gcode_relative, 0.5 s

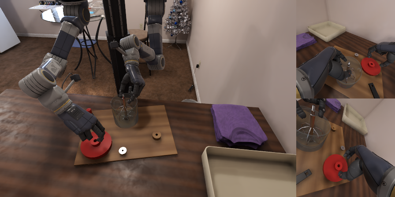R 645 -217 90, 0 0 -100, 64 77 0, 56, tips 15 12 124, 24 82 125, 6 82 125, -10 40 66, -21 39 59. L 546 -69 142, 32 -55 -77, -86 -51 0, 20, tips 15 -22 124, 15 -72 125, 7 -43 74, -10 -41 66, -22 -39 59. Base. Camera 1004 -111 556, -70 21 -68, 29 96 0

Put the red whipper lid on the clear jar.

T1 G91 G1 X0.0 Y0.0 Z0.0 A0.0 B0.0 C0.0 S55.8
T2 G91 G1 X-8.2 Y22.3 Z33.8 A-1.3 B-0.6 C-2.2 S20.4
